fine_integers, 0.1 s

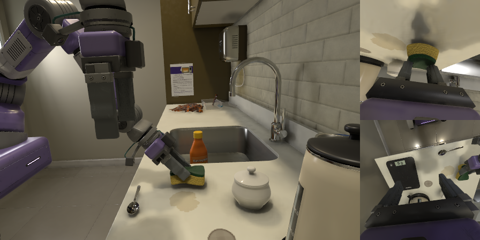R 498 -176 251, 0 0 -100, 0 100 0, 94. L 593 75 41, 69 -7 -72, 9 100 0, 38. Camera 600 -506 322, -2 97 -22, 100 1 -5
49778,-17632,25067,0,-31409,-5,9400,59331,7464,4132,1035,23733,-484,3773

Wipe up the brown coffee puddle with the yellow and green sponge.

49742,-17626,25096,0,-31415,-3,9400,61853,8262,6533,1048,23752,-491,3473
